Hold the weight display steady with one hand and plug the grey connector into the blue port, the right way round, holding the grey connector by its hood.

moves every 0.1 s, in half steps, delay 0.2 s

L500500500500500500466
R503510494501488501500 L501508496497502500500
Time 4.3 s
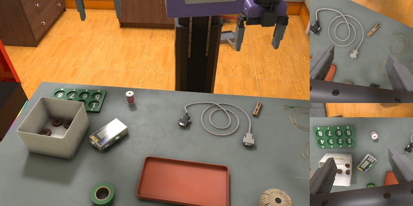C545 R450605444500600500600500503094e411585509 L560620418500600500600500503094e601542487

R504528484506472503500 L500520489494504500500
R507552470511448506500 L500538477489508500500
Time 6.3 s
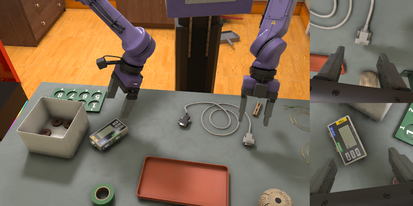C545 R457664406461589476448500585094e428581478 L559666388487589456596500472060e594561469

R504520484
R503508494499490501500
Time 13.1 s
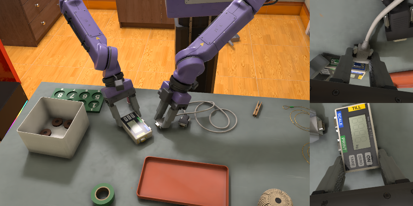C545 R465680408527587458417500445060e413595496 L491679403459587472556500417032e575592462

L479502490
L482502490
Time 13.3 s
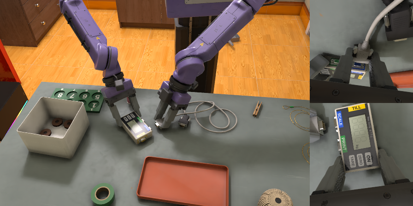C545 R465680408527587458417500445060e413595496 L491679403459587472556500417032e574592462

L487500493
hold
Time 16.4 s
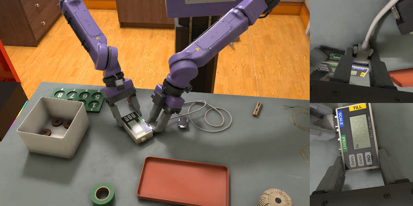C545 R466680408528587459417500444060e413595496 L486679400458586472556501417032e572603462

hold
hold
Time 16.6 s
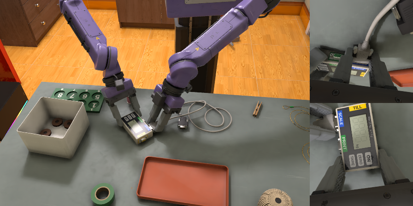C545 R466680408529587459417500444060e413595496 L486679400458586472556500417032e572602462

R497500497 L501500501
R499500499499504501518 L497500500503500500516
hold
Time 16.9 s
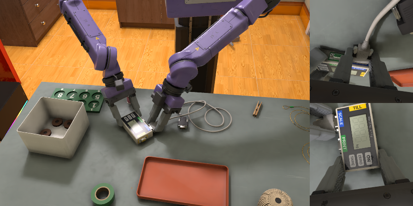C545 R466680408529586459417501444060e413595496 L486679400458586472556500417032e572602462

hold
L500498500500500500500
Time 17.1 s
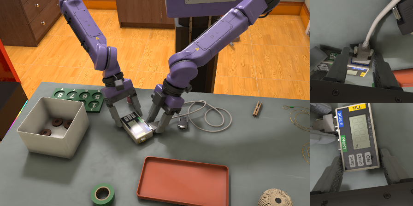C545 R466680408528586458417500444077e413595496 L486679400458586472556501417048e572602462

R500496500501500501500 L501496501
R499480504 L504480501
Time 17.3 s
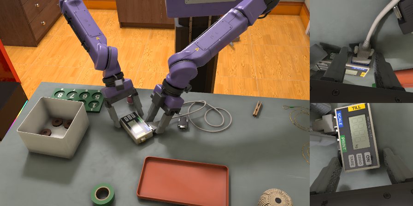C545 R465680408528586458417500445078e413595496 L485679400458587473556501417048e572603462

R496458507 L507458504
R492428517500500500500 L516428510
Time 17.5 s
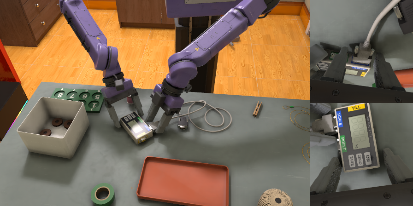C545 R465680408527587458417500445078e413595496 L485679400458586473556501417048e572603462

R487406524 L524404518
R486398537 L534396525
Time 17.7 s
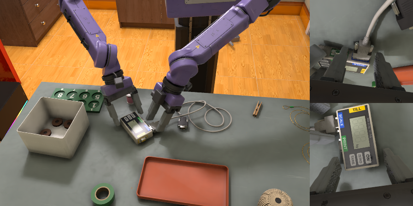C545 R465677408527587458417500445078e413595497 L486676400458586473556501417048e573601462

R486402545 L540400531
R486414548 L541414532
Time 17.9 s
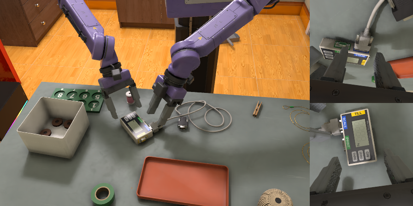C545 R464670410527587458417500445078e411595502 L488669401458586472556501417048e575595461

R487426547 L538426532e554428505
R489442540 L533440527
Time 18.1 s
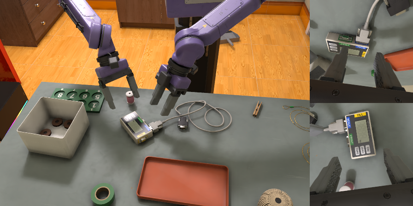C545 R463662414527586458417500445078e409598508 L491661404458586472556501417048e579586461

R492456531 L527454521
R494472520 L517470514
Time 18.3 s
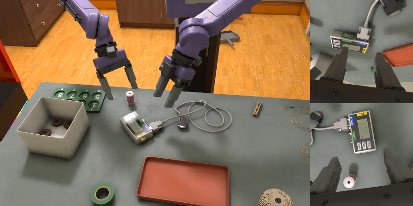C545 R462656417527586458417500445078e408603514 L494656406458586472556501417048e583580462

hold
hold
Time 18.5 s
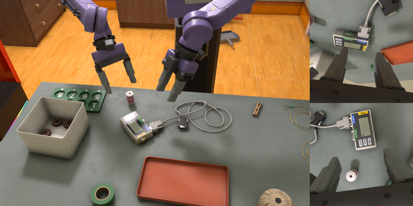C545 R461653420528586458417500445078e408606517 L496652408458586472556501417048e587576462

hold
hold
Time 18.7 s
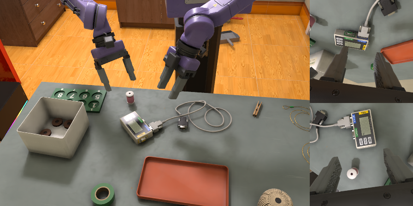C545 R461652421527587458417500445078e408607518 L496651408458586472556501417048e588574462

hold
hold
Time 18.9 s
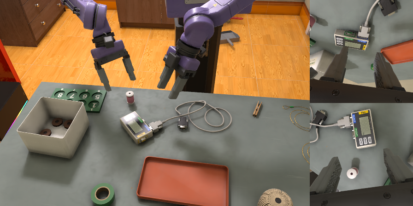C545 R461652421527587458417500445078e408607518 L496651408458586473556501417048e588574462

hold
hold
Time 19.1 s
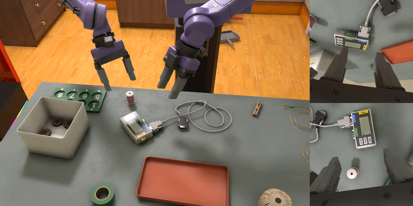C545 R461652421527587458417500445078e408607518 L496651408458586473556501417048e588574462

hold
hold
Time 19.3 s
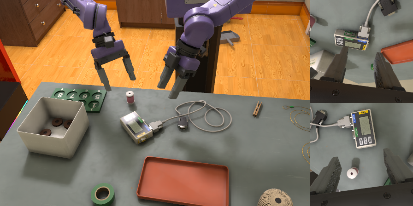C545 R461652421527587458417500445078e408607518 L496651408458586473556501417048e588574462

hold
hold
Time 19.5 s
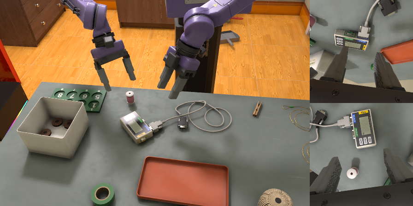C545 R461652421527587458417500445078e408607518 L496651408458586473556501417048e588574462

done
